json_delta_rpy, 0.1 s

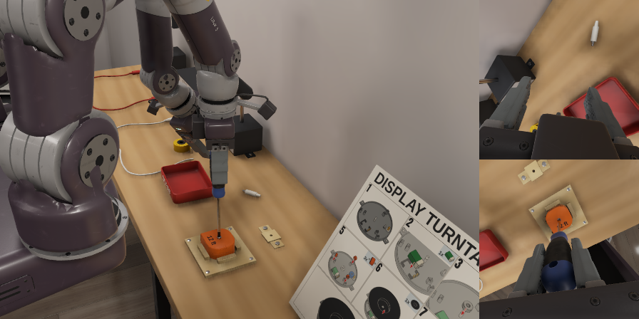R 381 -30 1056, 0 -1 -100, -49 -87 1, 33. L 508 181 988, 57 -2 -82, -78 -34 -53, 73. Base. Camera -80 -723 1589, 51 69 -52, 81 -58 1

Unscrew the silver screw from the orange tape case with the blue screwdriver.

{"right": {"position": {"x": -0.8, "y": 0.1, "z": 0.1}, "rotation": {"roll": 0.0, "pitch": 0.0, "yaw": 12.5}, "grip": 0.01}}
